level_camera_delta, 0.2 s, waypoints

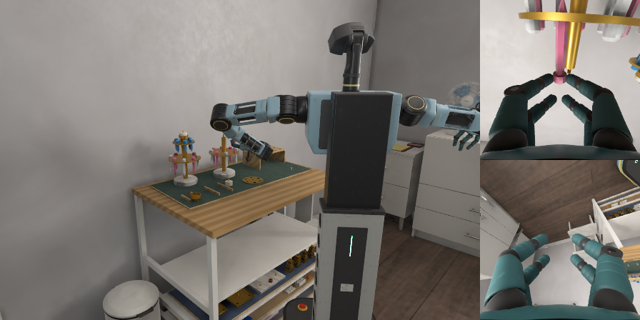R 1072 390 1586, -15 91 39, -93 0 -36, 34, tips 18 -25 131, 19 25 131, -19 25 131, -19 -25 131. L -27 378 1719, -64 -17 75, -76 4 -65, 16, tips 18 16 131, 19 -17 131, -19 -13 130, -19 11 130. Base. Camera 606, 0 28 96, 100 0 0

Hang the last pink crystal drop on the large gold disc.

R500500500501500500499t500500500i500500500m500500500r500500500 L498533503480500483484t500496499i500508498m500502499r500498499 B500500499
